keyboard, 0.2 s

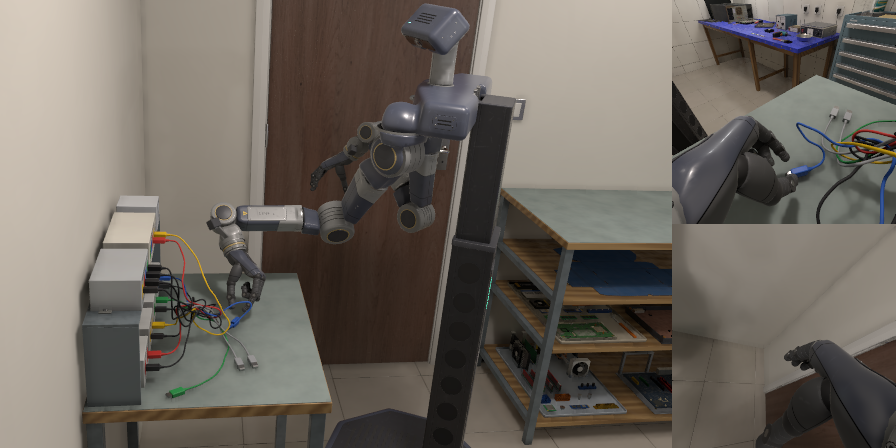R 34 700 2129, 0 100 0, -95 0 30, 96, tips 15 -12 123, 21 106 124, 4 106 125, -13 107 122, -28 104 102. L -174 791 1465, -18 82 -55, -95 0 31, 9, tips 15 -30 124, 16 -63 125, 6 -44 74, -10 -41 66, -22 -39 59. Base. Camera 834, 3 36 93, 100 -8 0

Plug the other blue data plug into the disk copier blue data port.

L> a1 f7 s4
